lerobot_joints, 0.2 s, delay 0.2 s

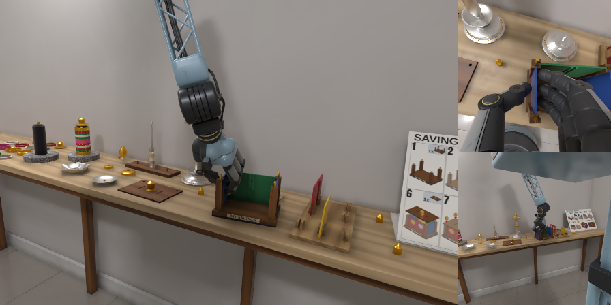R joints 3 71 -23 118 -20 -44 115, 643 -259 91, 53 -18 -83, -20 -98 8, 9, tips 0 -18 175, 30 16 178, 0 14 178, -30 14 178. Torso joints 787. Base. Camera -143 -328 363, 97 7 -23, 9 -99 6
{"j1.pos": 2.9, "j2.pos": 71.3, "j3.pos": -23.3, "j4.pos": 117.7, "j5.pos": -19.7, "j6.pos": -44.4, "j7.pos": 114.9, "grip.pos": 6, "thumb_x.pos": 0.0, "thumb_y.pos": -18.0, "thumb_z.pos": 175.0, "index_x.pos": 30.3, "index_y.pos": 15.6, "index_z.pos": 177.7, "middle_x.pos": 0.0, "middle_y.pos": 14.3, "middle_z.pos": 177.9, "ring_x.pos": -30.3, "ring_y.pos": 13.7, "ring_z.pos": 177.5, "t1.pos": 786.5, "forward.pos": 0.0, "left.pos": 0.0, "turn_left.pos": 0.0}

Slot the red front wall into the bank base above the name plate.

{"j1.pos": 2.4, "j2.pos": 69.1, "j3.pos": -24.0, "j4.pos": 119.3, "j5.pos": -21.0, "j6.pos": -43.9, "j7.pos": 115.6, "grip.pos": 9, "thumb_x.pos": 0.0, "thumb_y.pos": -19.3, "thumb_z.pos": 175.0, "index_x.pos": 30.3, "index_y.pos": 18.2, "index_z.pos": 177.6, "middle_x.pos": 0.0, "middle_y.pos": 17.2, "middle_z.pos": 177.9, "ring_x.pos": -30.3, "ring_y.pos": 17.1, "ring_z.pos": 177.5, "t1.pos": 788.9, "forward.pos": 0.0, "left.pos": 0.0, "turn_left.pos": 0.0}
